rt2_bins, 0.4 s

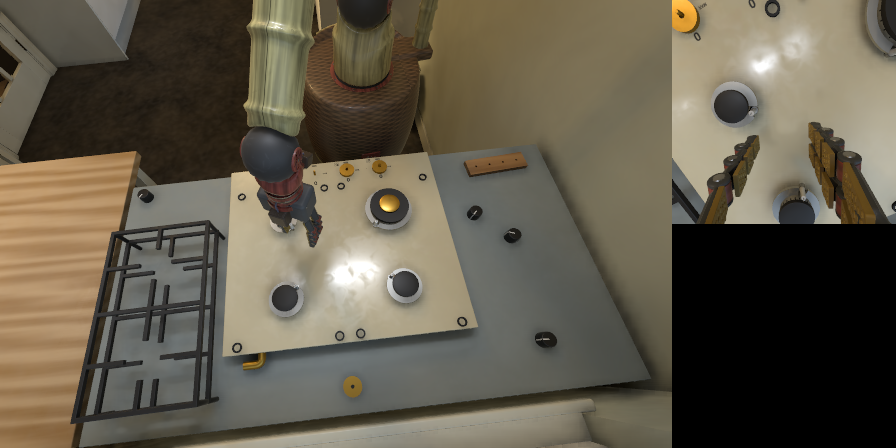R 492 -245 128, -1 0 -100, 50 87 0, 58. Base. Camera 781 -193 747, -42 5 -91, 18 98 -4

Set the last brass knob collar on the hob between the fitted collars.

0 204 140 127 128 128 152 143 128 128 128
